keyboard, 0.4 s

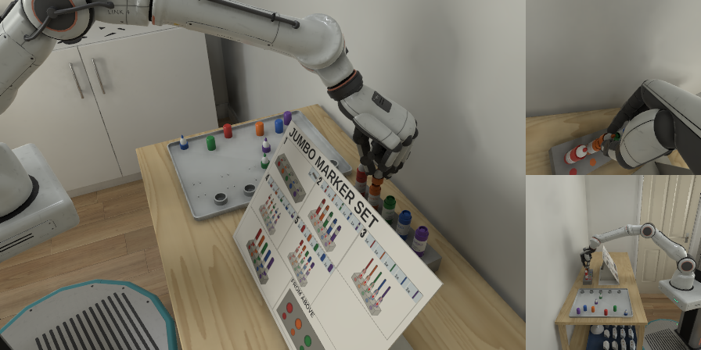R 204 562 680, -2 100 1, 93 2 -38, 2, tips 22 51 176, 22 84 178, 9 64 89, -14 61 80, -31 59 72. Base. Camera 715, -4 64 77, 100 6 0

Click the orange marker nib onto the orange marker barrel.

> f3 s1 x2
